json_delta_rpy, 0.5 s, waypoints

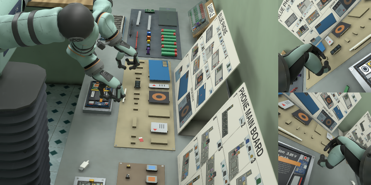R 435 -93 53, 1 0 -100, 95 -31 1, 7, tips 14 25 90, 15 53 91, 5 37 62. L 474 141 47, 0 0 -100, -100 -7 0, 2, tips 15 -29 90, 15 -50 91, 5 -37 63. Base. Camera 530 -1356 853, -1 86 -52, 100 4 5

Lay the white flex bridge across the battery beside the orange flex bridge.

{"right": {"position": {"x": 20.0, "y": -53.3, "z": -4.0}, "rotation": {"roll": 0.1, "pitch": 0.4, "yaw": 12.9}, "grip": 0.07, "thumb": {"thumb_x": -0.1, "thumb_y": 1.8, "thumb_z": -0.1}, "index": {"index_x": 0.1, "index_y": -0.5, "index_z": -1.0}, "middle": {"middle_x": 0.0, "middle_y": 0.0, "middle_z": 1.0}}, "left": {"position": {"x": -1.5, "y": -68.1, "z": -22.0}, "rotation": {"roll": -0.2, "pitch": -0.2, "yaw": -0.1}, "thumb": {"thumb_x": 0.0, "thumb_y": 0.2, "thumb_z": -0.5}, "index": {"index_x": -0.8, "index_y": 0.4, "index_z": 0.4}, "middle": {"middle_x": 0.1, "middle_y": -0.4, "middle_z": -0.6}}}
